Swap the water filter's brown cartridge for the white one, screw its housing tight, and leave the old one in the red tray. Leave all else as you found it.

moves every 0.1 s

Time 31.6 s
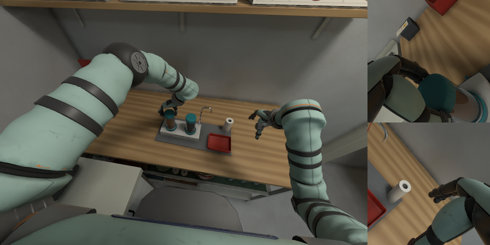C553 R572604322499600500512500599081t513490603i518589604m503590605e595612254 L480625360500600500599500487055t513495605i517426605m503427605e468534314 E506550

L498498500501544500500t500506500i500495500m500494500
L499498499500551500500t500507500i500495500m501493500e475479502
L499499497499552500500t500505500e457491507
L499499498500552499500e437505510
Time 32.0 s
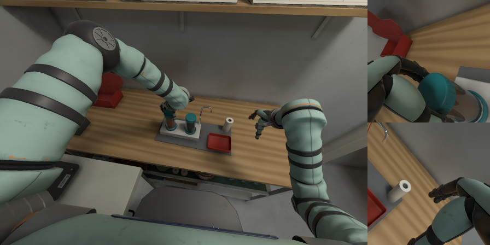C553 R572603322499600500512500599081t513490603i518589604m503590605e595612254 L480624360499600499563500422068t513501605i517421605m504421605e454526316 E506550

L499498500501552498500
L498499500500552499500
L499499499500552499500
L499499499500553499500
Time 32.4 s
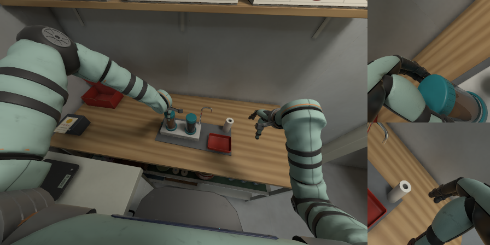C553 R572603322499600500511500599081t513490603i518589604m503590605e595612254 L481624360499600500489500401068t513501605i517421605m504420605e432528316 E506550

L499499499500553499500e470500494
L499499499500552499500
L499499499500552499500
L499498500500552499500
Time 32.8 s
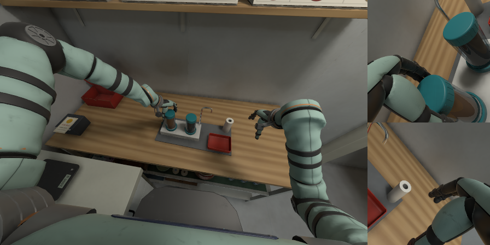C552 R573603323499600500512500599081t513490603i518589604m503590605e595612254 L481625360500600500421500438068t513501605i517421605m504420605e425526315 E506550

L499498500500552499500e518504505
L500498499500553500500e508518506
Re503498500 L498499499500553501500e503532508
L497499500499552501500e508540508
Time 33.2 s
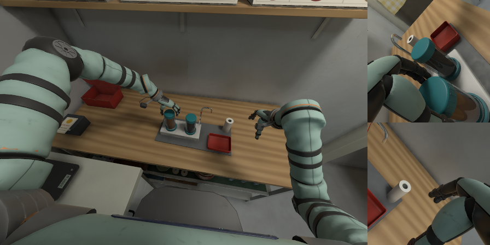C552 R572603322500600500512500599081t513490603i518589604m503590605e596611254 L481624360500600501401500514068t513501605i517421605m504420605e429532317 E506550

L496500500499551501500
L498500499500551500500
L500499499500548500500
L501499499500530501500
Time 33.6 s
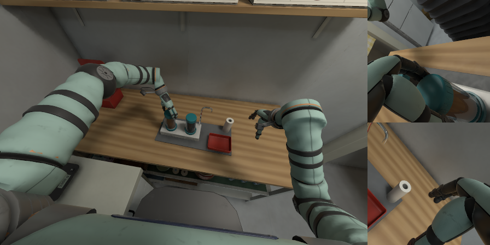C553 R572603322500600500512500599081t513490603i518589604m503590605e596611254 L480624360501600500435500576068t513501605i517421605m504420605e442547319 E506550

L502498498
hold
hold
hold
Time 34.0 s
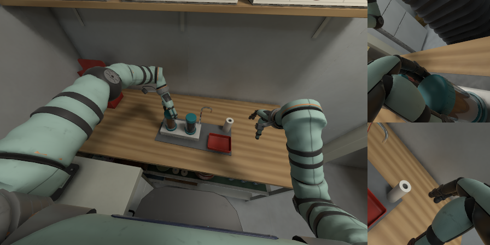C553 R572603322499600500512500599081t513490603i518589604m503590605e596611254 L480624360500600501438499578068t513501605i517421605m504420605e445549319 E506550

hold
L500499498500499500500t500495500i500504500m500505500
L500499498500497500500t500490500
Lt500494500i500504500m500505500
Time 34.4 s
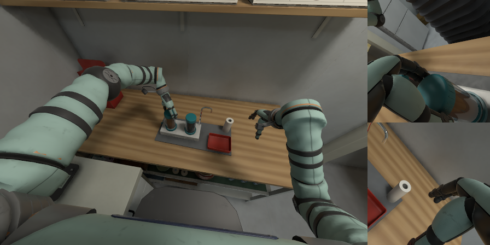C553 R572603322499600500512500599081t513490603i518589604m503590605e596611254 L480625360500600500436500577061t513498605i517424605m504423605e445549319 E506550

Lt500496500i500504500m500505500
Lt500501500i500504500m500505500
Lt500501500i501500500m499500500
L499499499500496500500t500490500i500505500m500502500
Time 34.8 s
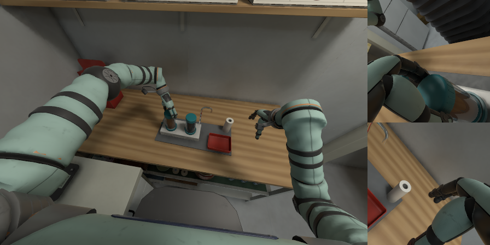C553 R572603322499600500512500599081t513490603i518589604m503590605e596611254 L480625360500600500435500576056t513496605i518427605m503427605e445549319 E506550

L499498499500489500500t501476497i500514499m500506499e487499501
L499498499500473500500t503463492i499523497m500512498
L499498498500457499500t503466492
L499498498500450499500t503469493m500512498
